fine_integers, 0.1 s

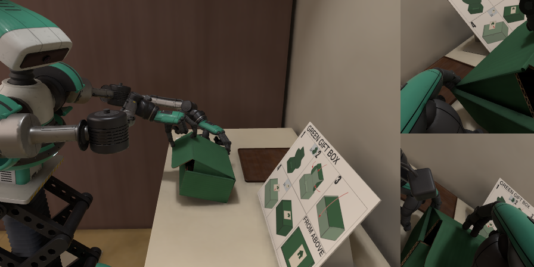R 532 136 160, 41 -3 -91, 91 -7 41, 66, tips 8 -6 123, 23 79 125, 5 72 118, -10 40 61, -21 39 55. L 645 208 61, 10 -36 -93, -86 44 -27, 67, tips 15 -11 125, 16 -101 123, 4 -86 126, -10 -40 66, -21 -39 60. Base. Camera 582 -920 626, 0 92 -39, 100 -1 -1
53244,13608,16022,20526,19098,4100,6637,830,-554,12313,2280,7917,12475,522,7250,11825,-973,4007,6138,-2068,3917,5513,64506,20811,6056,15141,-25862,5602,6731,1465,-1079,12463,1641,-10064,12271,442,-8556,12589,-1008,-4028,6578,-2132,-3881,5952,0,0,0

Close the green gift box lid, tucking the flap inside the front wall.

52809,13738,17231,20544,19109,4182,4897,1535,1884,12376,2385,8177,12567,647,8438,12525,-974,4007,5843,-2077,3972,5321,64289,20388,5944,14860,-26055,5664,4286,1473,-1085,12431,2379,-6459,12317,643,-8127,12498,-1013,-4043,6569,-2103,-3881,5952,20,30,4
